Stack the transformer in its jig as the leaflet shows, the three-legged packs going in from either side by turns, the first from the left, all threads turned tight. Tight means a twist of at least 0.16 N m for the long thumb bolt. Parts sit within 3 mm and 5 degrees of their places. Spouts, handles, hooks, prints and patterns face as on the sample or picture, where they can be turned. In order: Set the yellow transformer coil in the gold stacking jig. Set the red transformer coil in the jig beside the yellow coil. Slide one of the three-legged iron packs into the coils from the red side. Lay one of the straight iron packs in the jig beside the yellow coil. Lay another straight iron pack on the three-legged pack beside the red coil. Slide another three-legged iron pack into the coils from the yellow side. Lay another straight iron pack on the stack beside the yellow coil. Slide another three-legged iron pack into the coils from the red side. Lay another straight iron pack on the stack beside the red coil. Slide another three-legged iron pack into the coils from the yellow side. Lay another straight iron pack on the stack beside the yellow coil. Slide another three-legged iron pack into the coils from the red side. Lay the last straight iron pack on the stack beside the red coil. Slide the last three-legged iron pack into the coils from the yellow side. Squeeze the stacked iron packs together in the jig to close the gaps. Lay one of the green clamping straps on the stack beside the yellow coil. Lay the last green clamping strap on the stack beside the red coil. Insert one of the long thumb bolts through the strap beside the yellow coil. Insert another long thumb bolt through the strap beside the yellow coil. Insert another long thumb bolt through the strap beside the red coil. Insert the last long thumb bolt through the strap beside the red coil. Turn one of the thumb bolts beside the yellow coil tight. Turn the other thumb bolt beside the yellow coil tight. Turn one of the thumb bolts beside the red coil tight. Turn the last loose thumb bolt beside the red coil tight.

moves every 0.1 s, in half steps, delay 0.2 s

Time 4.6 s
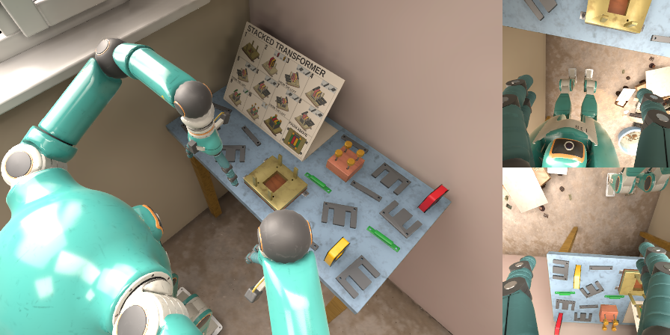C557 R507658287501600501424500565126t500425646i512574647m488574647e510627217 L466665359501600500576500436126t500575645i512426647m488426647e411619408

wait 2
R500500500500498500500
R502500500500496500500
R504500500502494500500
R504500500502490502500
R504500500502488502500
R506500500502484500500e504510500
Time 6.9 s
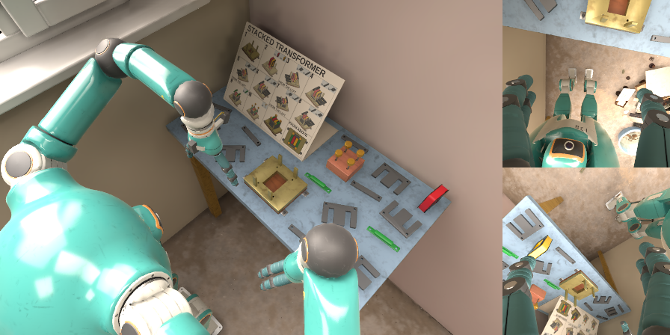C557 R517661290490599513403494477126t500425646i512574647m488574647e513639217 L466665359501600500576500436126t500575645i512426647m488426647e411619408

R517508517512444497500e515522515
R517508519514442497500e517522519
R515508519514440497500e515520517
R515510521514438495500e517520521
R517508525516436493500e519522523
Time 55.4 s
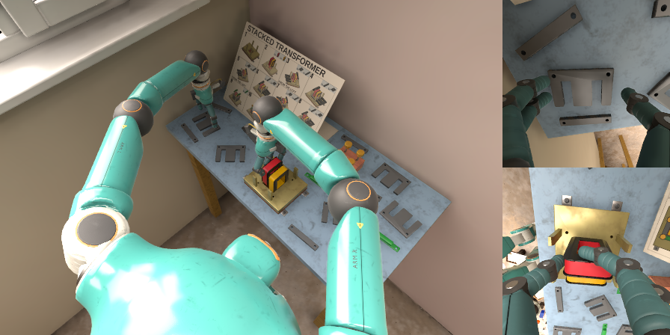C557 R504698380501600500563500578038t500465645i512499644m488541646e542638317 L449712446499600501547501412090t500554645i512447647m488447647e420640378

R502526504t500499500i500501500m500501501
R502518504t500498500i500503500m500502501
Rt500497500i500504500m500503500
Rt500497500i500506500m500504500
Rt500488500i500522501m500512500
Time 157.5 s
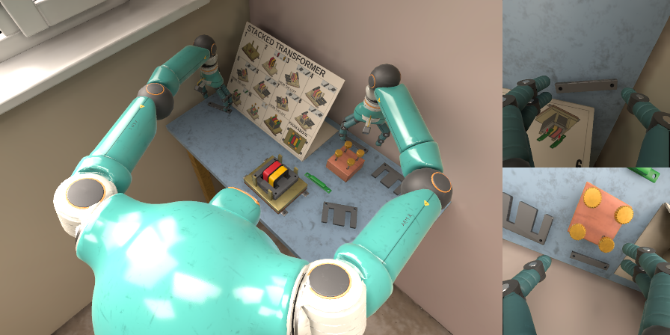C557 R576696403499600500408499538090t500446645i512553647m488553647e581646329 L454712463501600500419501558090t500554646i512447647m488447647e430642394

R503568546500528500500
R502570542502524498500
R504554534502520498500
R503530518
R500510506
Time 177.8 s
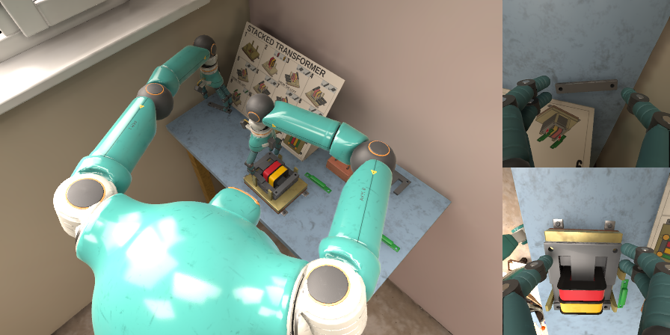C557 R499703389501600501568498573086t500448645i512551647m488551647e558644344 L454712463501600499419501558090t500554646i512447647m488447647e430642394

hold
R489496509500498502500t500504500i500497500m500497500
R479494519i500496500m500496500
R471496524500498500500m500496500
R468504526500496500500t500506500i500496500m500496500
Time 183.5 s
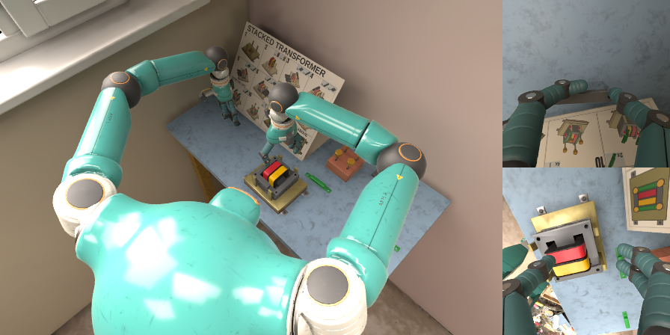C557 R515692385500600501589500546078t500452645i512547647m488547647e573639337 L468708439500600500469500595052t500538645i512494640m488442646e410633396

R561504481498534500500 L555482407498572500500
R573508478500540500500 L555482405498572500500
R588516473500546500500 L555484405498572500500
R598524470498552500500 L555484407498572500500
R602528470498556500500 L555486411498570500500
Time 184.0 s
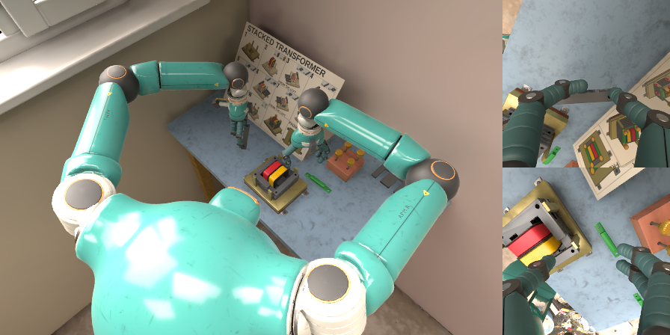C557 R531693380500600501599500517078t500452645i512547647m488547647e583639328 L482703416499600500530500595052t500538645i512494640m488442646e412629396

R602528470500556498500 L551486417498566500500
R600528470500554498500 L540490432498552500500
R600526470500554500500 L529492452498538498500
R600528470498554500500 L516496473498522498500
R598528470498554500500
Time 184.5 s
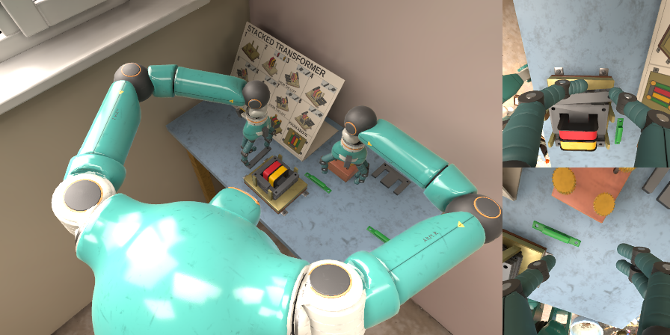C557 R562701371500600501592500461078t500452645i512547647m488547647e598640305 L496699394499600499580501560052t500538645i512494640m488442646e423628395

R581522477500544500500
R561516481500532500500
R533510490500518498500 L500500500
R512504497
hold
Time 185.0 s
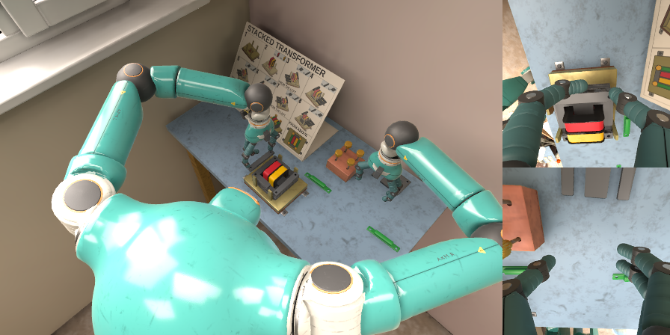C557 R581706365500600500572500431078t500452645i512547647m488547647e603640293 L496699392500600499582501558052t500538645i512494640m488442646e423628395

R498500500500500500500
R498500500
hold
L504506496
L511514491500502500500
L513512489500506500500
L511504491500508500500
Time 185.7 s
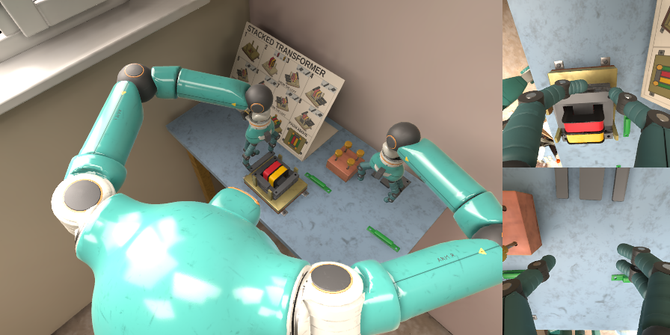C557 R581706364500600500572500430078t500452645i512547647m488547647e603640293 L497700392500600499582501558052t500538645i512494640m488442646e424628395

L506500496500506500500
L504500500
L504500502
L504500502500498500500
L502500500500494500500
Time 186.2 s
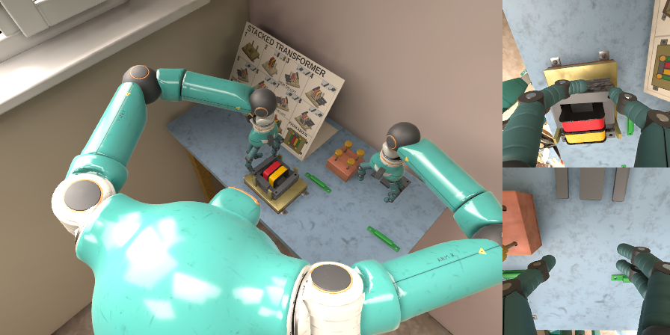C557 R581706365500600500572500430078t500452645i512547647m488547647e603640293 L499701391499600499584501554052t500538645i512494640m488442646e426629395

L500500498500492500500
L500500498500494500500
L498502498t500473493m500535499
L494502496t500480496i500493503m500534499
L492502494t500498500i500474506m500521500
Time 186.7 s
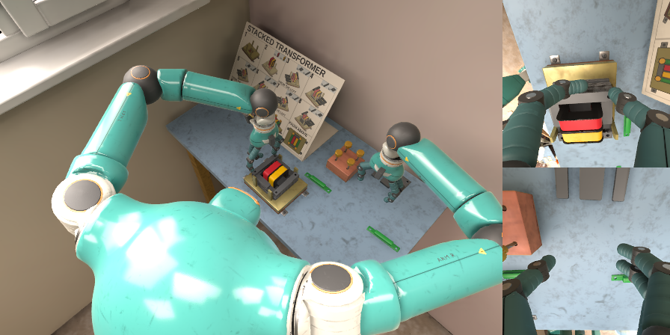C557 R581706365500600500572500430078t500452645i512547647m488547647e603640293 L499702390499600499582501558052t500537645i512494640m488442646e427629395

L491502489t500514501i500458507m500508501
L489502489t500516500i500462504m500505500
L492502494t500515499i500474500
Lt500512499
Lt500510499i500495499m500499500
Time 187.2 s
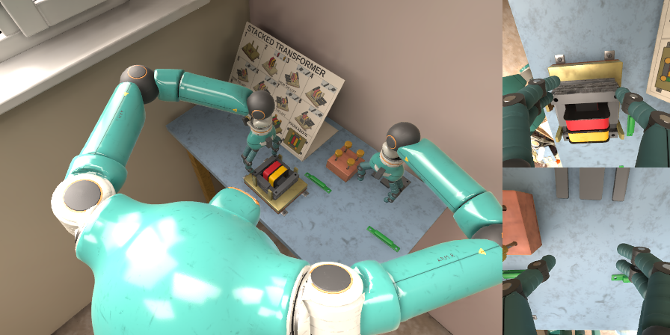C557 R581706364500600500572500430078t500452645i512547647m488547647e603640293 L497702388500600499582501558082t500550645i512452648m488449647e425629395

hold
hold
Lt500502500
Lt500499501
Lt500495501
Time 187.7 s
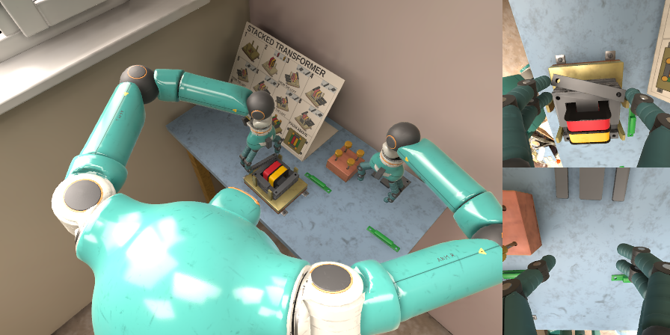C557 R581706364500600500572500430078t500452645i512547647m488547647e603640293 L497702388500600499582501558095t500560645i512448647m488448647e425629395

Lt500494501
hold
hold
hold
hold
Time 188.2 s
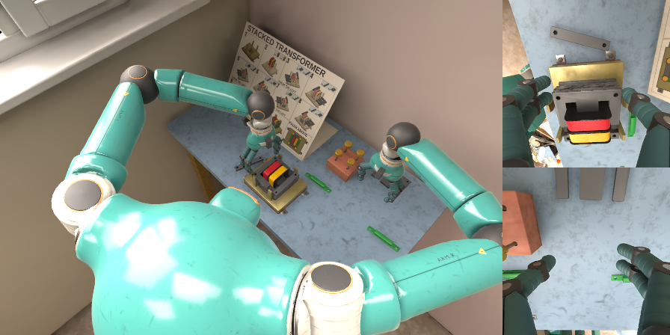C557 R582706364500600500572500430078t500452645i512547647m488547647e603640293 L497702388499600499582501558089t500554646i512448647m488448647e425629395

L500498500
L500488500
L496482504i500499500m500499500
L487494513500506500500
L477514525500516500500
L460536538500528500500e466512504
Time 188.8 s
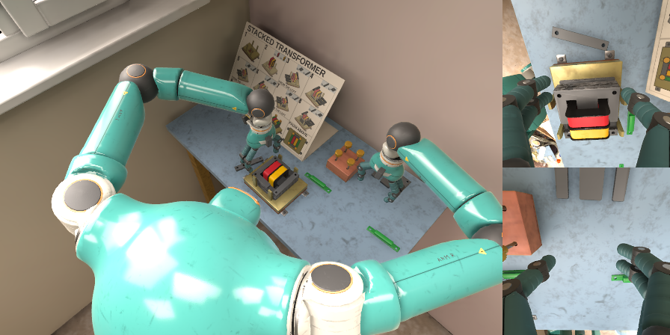C557 R582706364500600500572500430078t500452645i512547647m488547647e603640293 L497700389499600499582501557089t500554646i512448647m488447647e423628395

L449552547500536500500e460518504
L453550545500532500500
L466538536500524500500
L481522519502514500500
hold
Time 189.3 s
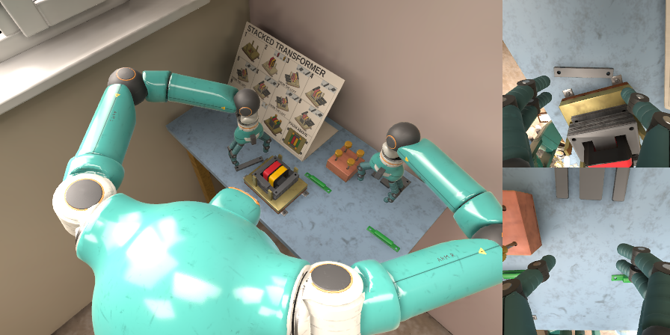C557 R581706365500600500572500430078t500452645i512547647m488547647e603640293 L486710400499600499594501534090t500554646i512447647m488447647e414633396

hold
L500500500500500500500
L500500500
L500502500
L502520500
L502536500
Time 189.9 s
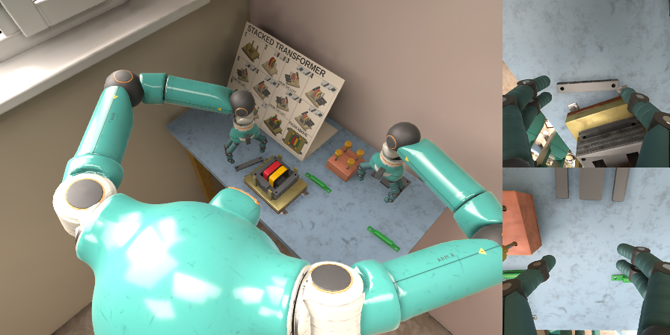C557 R582706365500600500572500430078t500452645i512547647m488547647e603640293 L484712401499600500595501530090t500554646i512447647m488447647e413633396

L500536500
L500526500
L500514498
L500506500
L498502500500502502500t500501500
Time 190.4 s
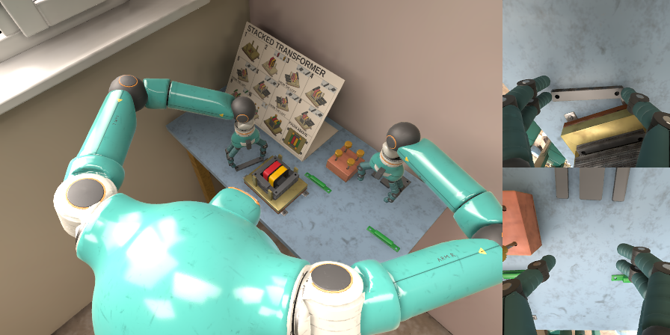C557 R581706365500600500572500430078t500452645i512547647m488547647e603640293 L485719401499600500595501530090t500554646i512447647m488447647e415637396

Lt500496500i500504500m500504500
Lt500488500i500512500m500512500
L500502500i500512500
Lt500490500i500512500m500501500
Lt500491500i500512500m500500499
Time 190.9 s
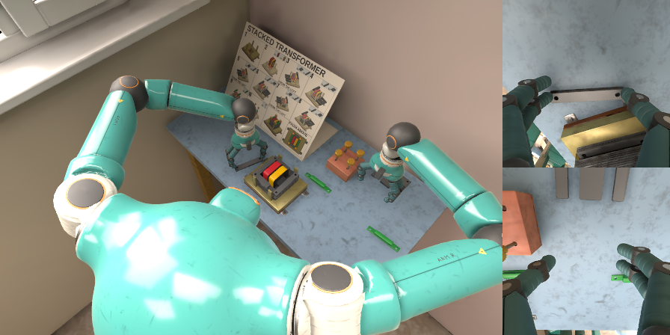C557 R582706364500600500572500430078t500452645i512547647m488547647e603640293 L484719401499600500596501529082t500551646i512453647m488450647e415637396

Li500512500m500500499
Lt500492500i500512500m500501500
Lt500491500i500512500
Lt500489500i500511500m500501501
Lt500488500i500505500
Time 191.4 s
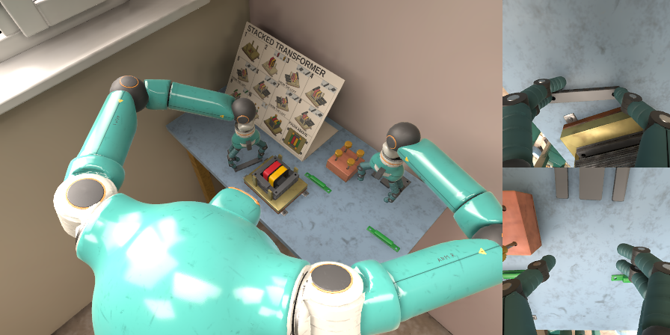C557 R582706364500600500572500430078t500452645i512547647m488547647e603640293 L485719401499600500596501529067t500543645i512469647m488448646e415637396

Lt500488500i500504500
Lt500488500m500501500
Lt500495499i500505499m500506501
Lt500483494i500515495m500518499
Lt500473488i500523491m500530497
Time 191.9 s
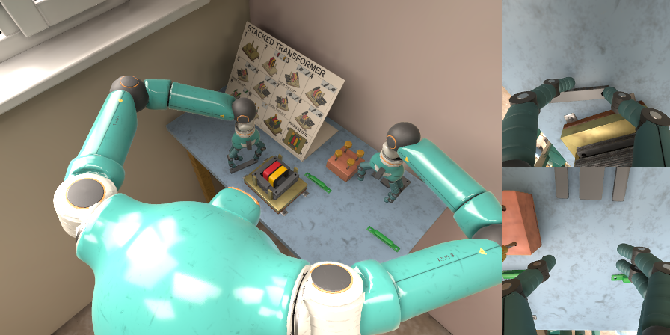C557 R582706364500600500572500430078t500452645i512547647m488547647e603640293 L485719401498600500596501529047t500527646i512479647m488448646e415637396

Lt500470486i500524490m500531496
Lt500477489i500513494m500525496
Lt500490497i500503499m500515497
Lt500518509i500481507m500502503
Lt500520510
